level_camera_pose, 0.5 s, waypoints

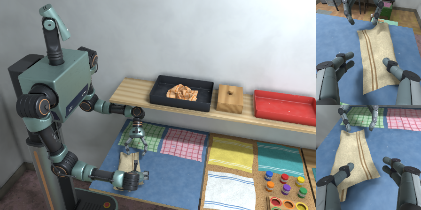R -84 1134 1010, 6 65 76, 100 -2 -6, 67, tips 0 -43 146, 12 41 147, -12 41 147. L -101 1135 1169, -3 65 -76, -100 2 5, 67, tips 0 43 146, 12 -41 146, -12 -41 147. Base. Camera 1975, 1 56 83, 100 -2 0
R479783503506565576600498494067t500500500i500500500m500500500 L475784542497565424400502505067t500500500i500500500m500500500 B500500500

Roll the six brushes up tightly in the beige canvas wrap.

R460783505502568573600500497075t500495500i500504500m500504500 L461783533498568427400500503076t500505500i500495500m500496500
